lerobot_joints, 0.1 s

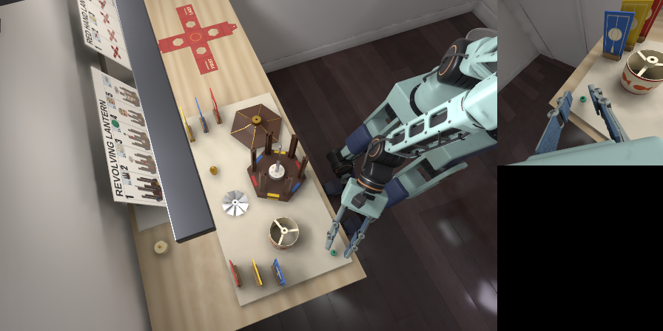R joints -49 38 -27 143 -32 -52 -159, 435 255 70, 52 52 -68, 71 -70 0, 41. Torso joints 406. Base. Camera 692 307 893, -12 -40 -91, -94 34 -3
{"j1.pos": -49.2, "j2.pos": 38.2, "j3.pos": -27.4, "j4.pos": 142.8, "j5.pos": -31.6, "j6.pos": -52.0, "j7.pos": -159.1, "grip.pos": 30, "t1.pos": 405.8, "forward.pos": 0.0, "left.pos": 0.0, "turn_left.pos": 0.0}

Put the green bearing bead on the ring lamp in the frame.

{"j1.pos": -49.1, "j2.pos": 40.4, "j3.pos": -26.9, "j4.pos": 141.5, "j5.pos": -31.0, "j6.pos": -52.5, "j7.pos": -159.4, "grip.pos": 30, "t1.pos": 405.8, "forward.pos": 0.1, "left.pos": 0.0, "turn_left.pos": 0.0}
